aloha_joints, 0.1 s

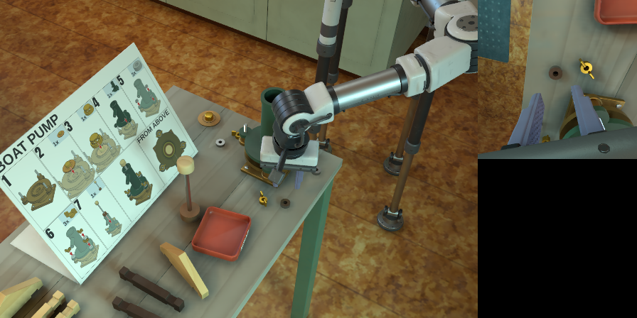R joints -31 95 100 91 79 82 -67, 755 -131 839, -11 -1 -99, 16 -99 -1, 34. Torso joints 616. Camera 1557 1 1787, -65 -19 -74, -29 96 0
[-0.543, 1.663, 1.752, 1.582, 1.376, 1.437, -1.169, 0.31, 0.616]

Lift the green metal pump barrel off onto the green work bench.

[-0.560, 1.753, 1.671, 1.623, 1.298, 1.506, -1.199, 0.31, 0.616]
